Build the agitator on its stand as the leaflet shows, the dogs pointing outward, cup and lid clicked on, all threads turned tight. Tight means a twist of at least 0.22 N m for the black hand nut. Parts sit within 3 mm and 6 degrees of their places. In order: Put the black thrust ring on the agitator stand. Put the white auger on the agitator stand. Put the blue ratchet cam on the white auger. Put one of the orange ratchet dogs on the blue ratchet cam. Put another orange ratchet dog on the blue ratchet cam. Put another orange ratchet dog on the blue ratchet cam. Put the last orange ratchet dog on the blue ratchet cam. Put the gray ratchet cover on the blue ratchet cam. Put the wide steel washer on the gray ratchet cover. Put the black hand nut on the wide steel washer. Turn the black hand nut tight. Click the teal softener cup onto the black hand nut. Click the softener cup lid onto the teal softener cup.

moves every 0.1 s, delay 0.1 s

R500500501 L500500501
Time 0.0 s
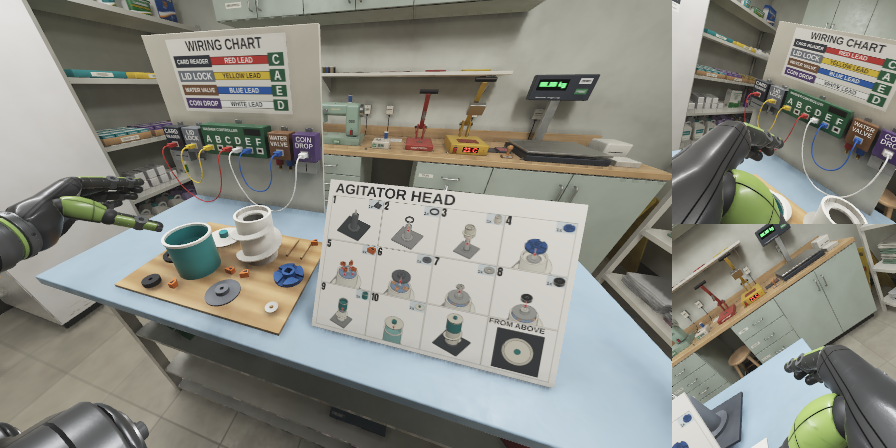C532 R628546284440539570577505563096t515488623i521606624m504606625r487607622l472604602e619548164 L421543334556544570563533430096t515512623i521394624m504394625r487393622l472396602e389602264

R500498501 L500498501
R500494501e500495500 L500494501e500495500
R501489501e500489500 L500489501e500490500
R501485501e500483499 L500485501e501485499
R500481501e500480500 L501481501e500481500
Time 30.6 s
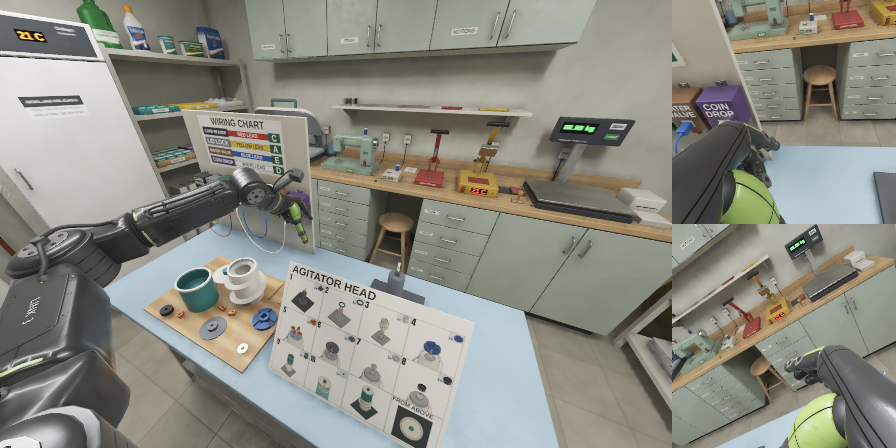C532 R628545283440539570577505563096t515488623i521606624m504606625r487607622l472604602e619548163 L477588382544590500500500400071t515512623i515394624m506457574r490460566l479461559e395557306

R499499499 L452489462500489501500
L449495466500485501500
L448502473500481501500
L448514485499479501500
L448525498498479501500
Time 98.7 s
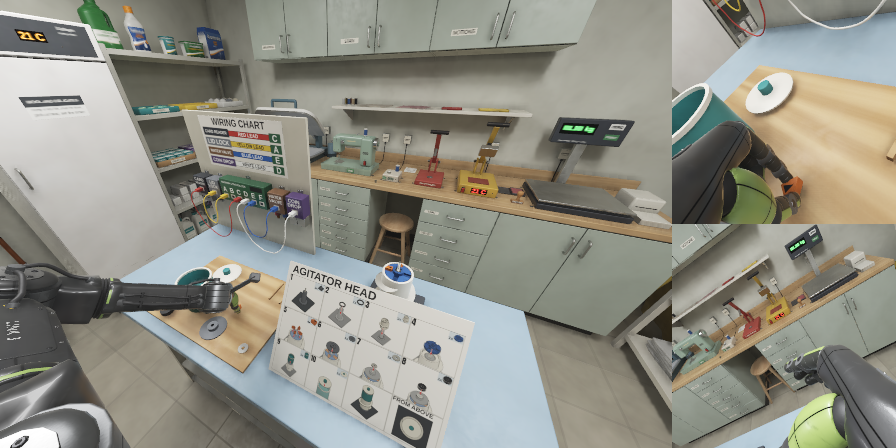C532 R628546284440539570577505563096t515488623i521606624m504606625r487607622l472604602e619548163 L420656367507599511559504419001t515465624i516442626m507454562r490458556l478458551e389562298

L500503499501500500500
L500499499500500500500
hold
hold
Lt503487496r500499500
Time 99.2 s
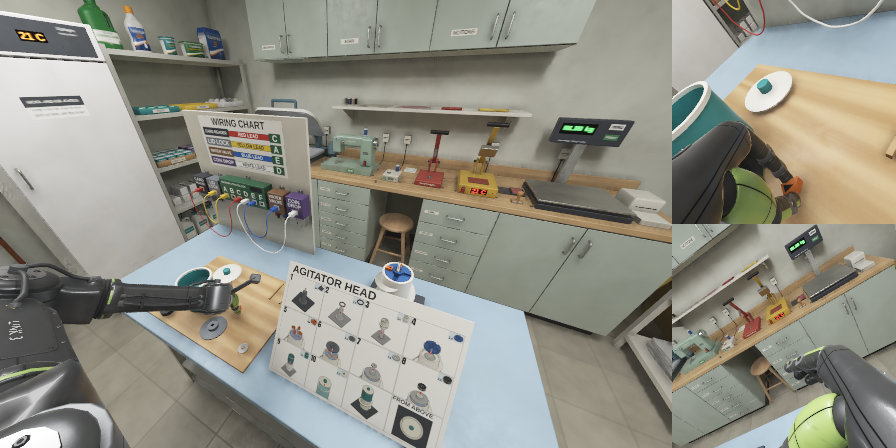C532 R628546284440539570577505563096t515488623i521606624m504606625r487607622l472604602e619548163 L420656367507599511559504419001t515465624i516442626m507454562r490458556l478458551e389563298

hold
hold
Lt502490497i502510496
L499499500t500497499i500503499
Lt500501500i500499500
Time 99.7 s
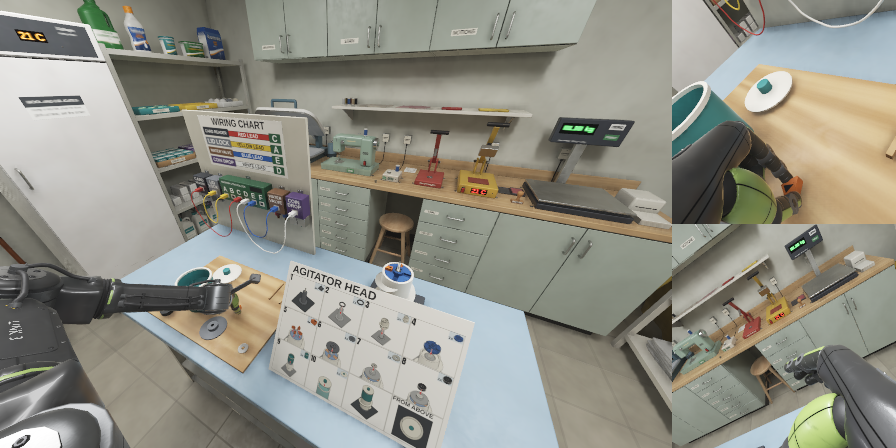C532 R628546284440539570577505563096t515488623i521606624m504606625r487607622l472604602e619548163 L420656367507599511559504419002t516465624i516442625m507454562r490457556l478458551e389563298

Lt499503500i499497500
Lt499505500i499494500m500500501r500501500
Lt499508500i499491500m500500502r500500503l500501501
Lt500505500i500494500m500501504r500501504l501502505
Li500498500m500501506l500501504
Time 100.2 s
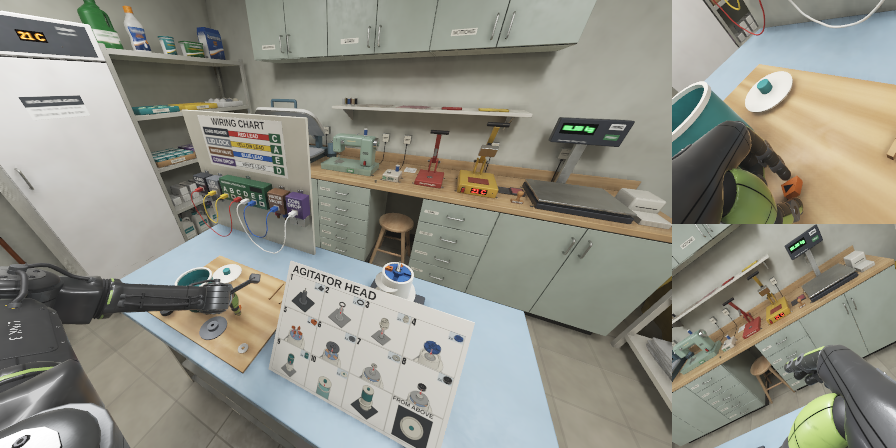C532 R628546284440539570577505563096t515488623i521606624m504606625r487607622l472604602e619548163 L420656367507599511559504419014t515473624i515433626m507455565r490458559l478460553e389562298

Lm500503506r500502506l500501503
Lm499501506l500501504
Lm499500505r500501505l501501504
Lr500500502
Lr500500501
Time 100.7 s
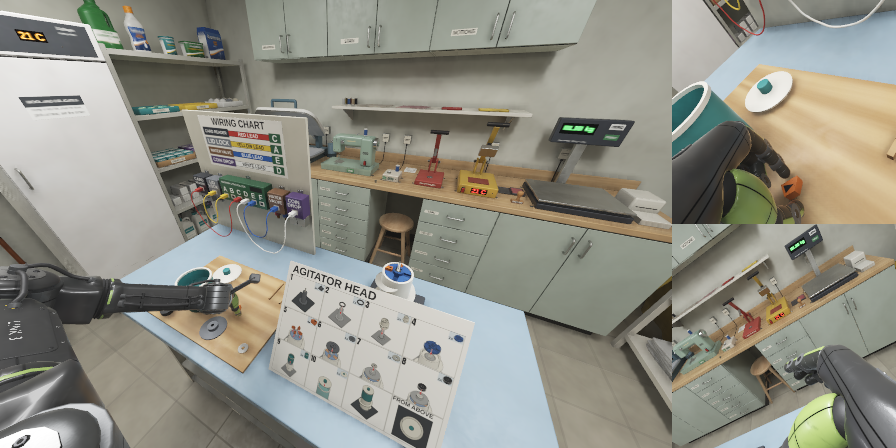C532 R628546284440539570577505563096t515488623i521606624m504606625r487607622l472604602e619548163 L420656367507599511559504419014t515473624i515433626m506457574r490460566l479461559e389562298

Lm500500501
hold
hold
L499500499
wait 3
L500498500498500502500
L501498500496499505500
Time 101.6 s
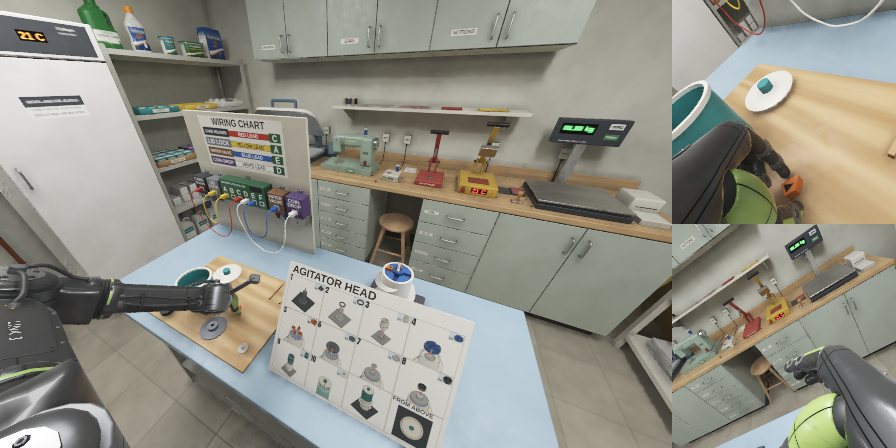C532 R628545284440539570577505563096t515488623i521606624m504606625r487607622l472604602e619548163 L419656366507599511559504419013t515473624i515433626m506457574r490460566l479461559e389563298

L503498501493499508500
L503498502490499511500
L503497502488498513500
L503498502488498513500
L503499502488499512500
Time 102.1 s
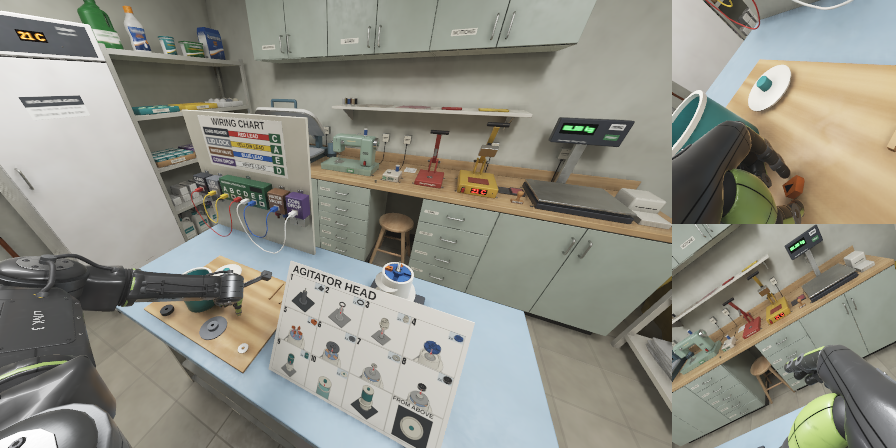C532 R628546284440539570577505563096t515488623i521606624m504606625r487607622l472604602e619548163 L420655367489599494560502420013t515473624i515433626m506457574r490460566l479461559e397563307

L502499501489499511500
L502499501492499509500
L501500500495499506500
hold
hold
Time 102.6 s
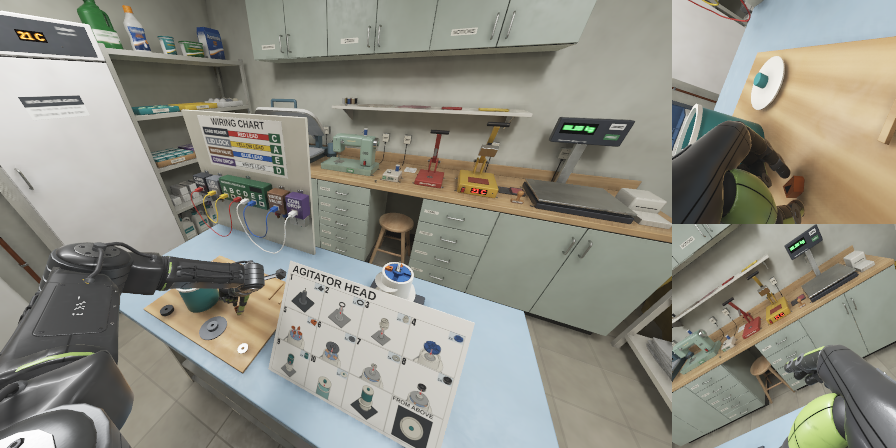C532 R628546284440539570577505563096t515488623i521606624m504606625r487607622l472604602e619548163 L420655367474594480562500421013t515473624i515433626m506457574r490460566l479461559e403564313

hold
hold
Lt500496500i501506500
hold
Lt499496500i500506500
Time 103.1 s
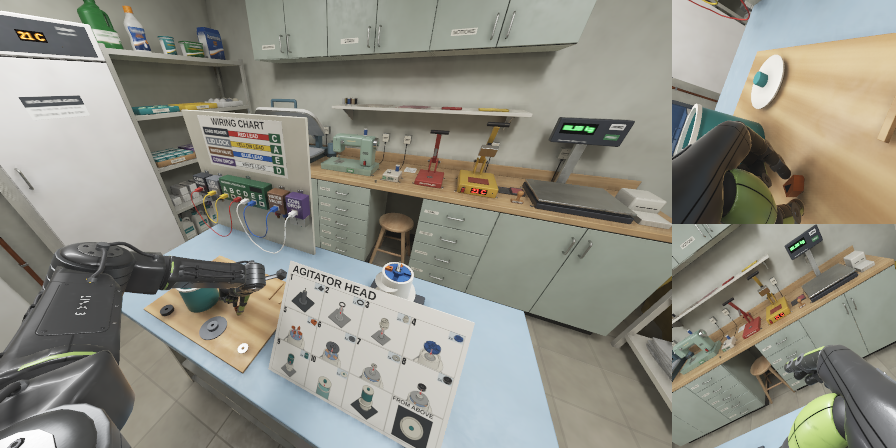C532 R628546284440539570577505563096t515488623i521606624m504606625r487607622l472604602e619548163 L420655367474594479562500421010t515471624i516436626m506457574r490460566l479461559e404564313

Lt500496500i500506500
Li500506500
Lt500496500i501507500
Lt500498500i500504499
Lt501493498i502508497m500500499r500500499l500500499
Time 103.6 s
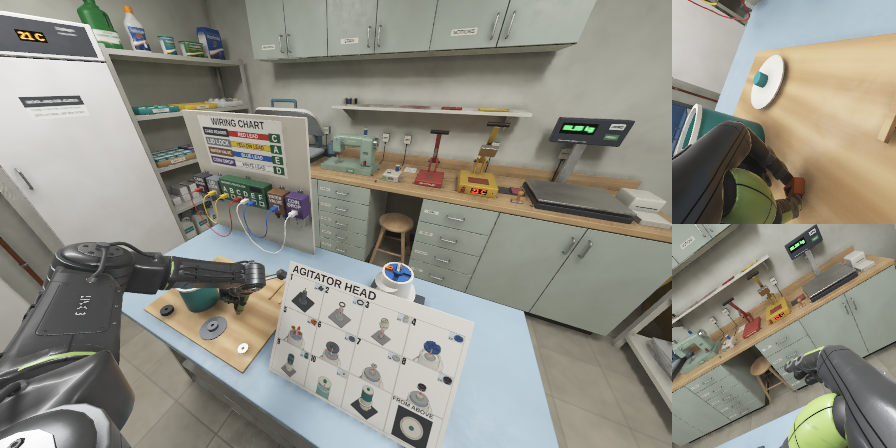C532 R628546284440539570577505563096t515488623i521606624m504606625r487607622l472604602e619548163 L420655367474594479562500421003t515468625i516443627m506457574r490460566l479461559e404564313

Lt501487496i502512495m500500497r500500497l500500497
Lt501485495i502514494l501500497
Lt501484495i502515494m500500497r500500497
Lt502485495m500500497r500500497l501499498
Lm500500497l500499498
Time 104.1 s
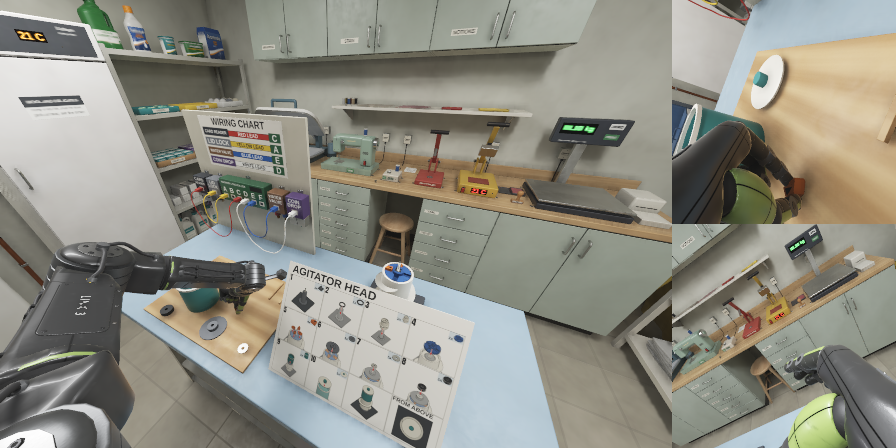C532 R628546284440539570577505563096t515488623i521606624m504606625r487607622l472604602e619548163 L420655367474594479562500421001t515467624i516444625m506456570r490460562l479461556e404564313

Lm500500497r500500497l500500498
Lm500500497l500500498
L500498499m500500497r500499497l500499498
L500491499
L499482500m500500497l500499499
L500471500r499499499l500499499e493489495
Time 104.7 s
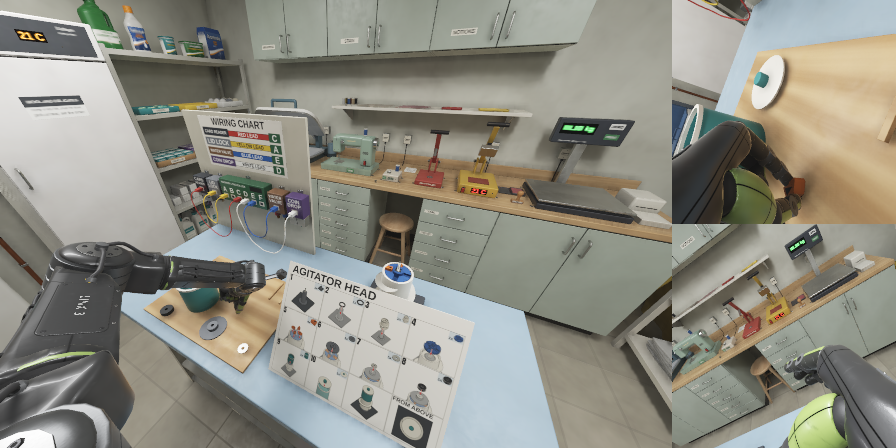C532 R628546284440539570577505563096t515488623i521606624m504606625r487607622l472604602e619548163 L420654367474594479562500421001t515467624i516444625m506456566r490459558l479459552e403564313

L503462501e493487495
L514456508500504501500m500499499r500499499l500499499e497485499
L526454515500508501500
L536454521500510500500
L541458523499510500500r500499499
